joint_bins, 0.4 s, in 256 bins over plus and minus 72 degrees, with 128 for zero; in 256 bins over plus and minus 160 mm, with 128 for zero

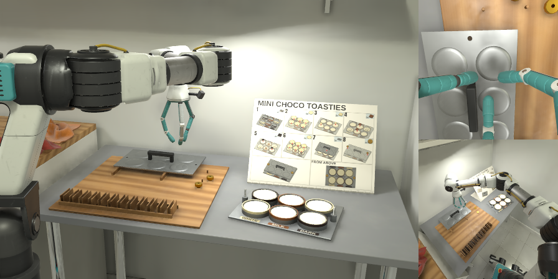R joints 89 44 -93 75 89 -85 -101, 688 -351 886, 0 0 -100, -67 74 0, 30, tips 0 -22 200, 18 11 199, -19 11 199. Torso joints 346. Base. Camera -870 -398 1421, 95 -4 -32, -3 -100 1

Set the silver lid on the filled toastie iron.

129 124 130 125 127 125 170 60 128 125 128 131 130 128 125 130 128 128 128 128 128
